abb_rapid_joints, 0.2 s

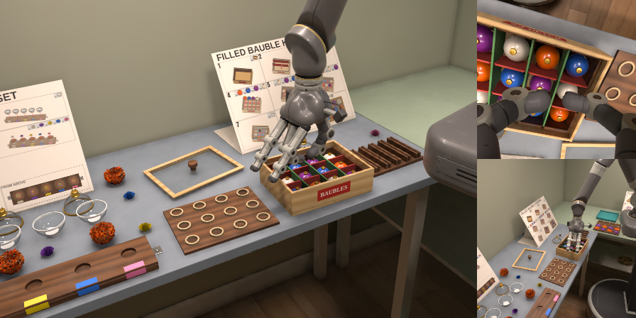R joints -20 29 -4 128 3 27 -87, 458 131 909, 0 4 -100, 2 100 4, 12, tips 0 -19 158, 30 125 157, 0 17 160, -30 125 157. Torso joints 822. Base. Camera -213 811 1455, 70 -51 -49, -62 -78 -7
MoveAbsJ [-20.3,28.6,-3.7,127.6,2.6,27.1,-87.4], vmax, fine, tool0;
g_MoveTo 12.0;
Set_thumb [0.0,-18.7,158.4];
Set_index [30.3,124.7,157.0];
Set_middle [0.0,16.6,160.4];
Set_ring [-30.3,125.0,156.5];
Set_torso [822.0];
Set_base [0.0,0.0,0.0];

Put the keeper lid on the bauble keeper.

MoveAbsJ [-20.0,29.3,-3.6,125.0,2.1,29.6,-87.7], vmax, fine, tool0;
Set_thumb [0.0,-18.7,158.5];
Set_index [30.3,124.8,156.9];
Set_middle [0.0,15.9,160.4];
Set_ring [-30.3,125.1,156.3];
Set_base [-0.1,0.0,0.0];
